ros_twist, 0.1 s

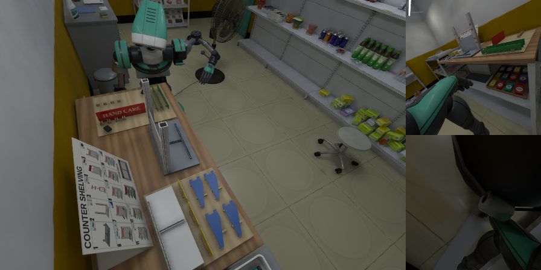R 238 -336 77, 34 -71 -62, -16 61 -78, 96, tips 16 -12 123, 26 143 98, 5 130 119, -18 145 98, -40 123 85. L 343 346 761, 12 -40 -91, -85 43 -30, 96, tips 15 12 123, 21 -106 124, 4 -106 125, -13 -107 122, -28 -104 102. Base. Camera 1565 -96 1582, -61 26 -75, 29 95 9

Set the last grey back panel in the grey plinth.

right_twist: {linear: {x: 0.010, y: -0.014, z: -0.012}, angular: {x: 0.00, y: 0.00, z: 0.00}}
right_gripper: {position: 0.096}
right_thumb: {thumb_x: 0.000, thumb_y: 0.000, thumb_z: 0.000}
right_index: {index_x: 0.000, index_y: 0.000, index_z: 0.000}
right_middle: {middle_x: 0.000, middle_y: 0.000, middle_z: 0.000}
right_ring: {ring_x: 0.000, ring_y: 0.000, ring_z: 0.000}
right_little: {little_x: 0.000, little_y: 0.000, little_z: 0.000}
left_twist: {linear: {x: 0.000, y: 0.000, z: 0.000}, angular: {x: 0.00, y: 0.00, z: 0.00}}
left_gripper: {position: 0.096}
left_thumb: {thumb_x: 0.000, thumb_y: 0.000, thumb_z: 0.000}
left_index: {index_x: 0.000, index_y: 0.000, index_z: 0.000}
left_middle: {middle_x: 0.000, middle_y: 0.000, middle_z: 0.000}
left_ring: {ring_x: 0.000, ring_y: 0.000, ring_z: 0.000}
left_little: {little_x: 0.000, little_y: 0.000, little_z: 0.000}
cmd_vel: {linear: {x: 0.000, y: 0.000}, angular: {z: 0.00}}
